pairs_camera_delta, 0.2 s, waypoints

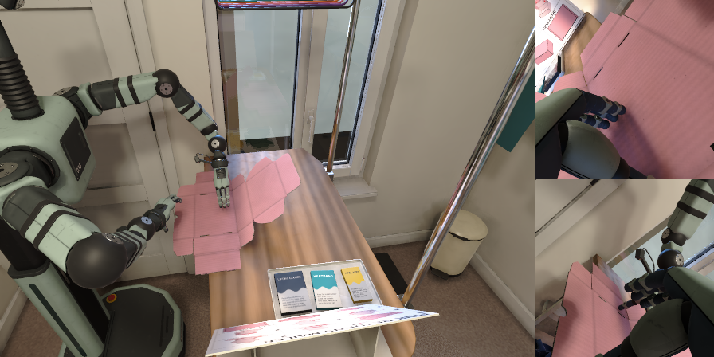R -321 119 1017, 7 41 91, 13 -91 40, 81, tips 12 -10 103, 18 89 104, 3 90 105, -11 90 102. L -181 71 1199, 0 80 60, -22 -59 78, 81, tips 13 10 103, 18 -88 105, 3 -90 105, -11 -90 102. Base. Camera 1661, 1 -80 -60

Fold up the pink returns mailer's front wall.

R: position x=-38 y=+26 z=+24 rotation rx=+4.0 ry=+1.7 rz=+0.4 thumb thumb_x=+0 thumb_y=-1 thumb_z=+0 index index_x=+0 index_y=+0 index_z=+0 middle middle_x=+0 middle_y=+0 middle_z=+0 ring ring_x=+0 ring_y=+0 ring_z=+0 | L: position x=+0 y=+5 z=+4 rotation rx=+0.0 ry=-0.2 rz=-0.1 thumb thumb_x=+0 thumb_y=+0 thumb_z=+0 index index_x=+0 index_y=-1 index_z=+0 middle middle_x=+0 middle_y=+0 middle_z=+0 | base forward=+0 left=+0 turn_left=+0.0
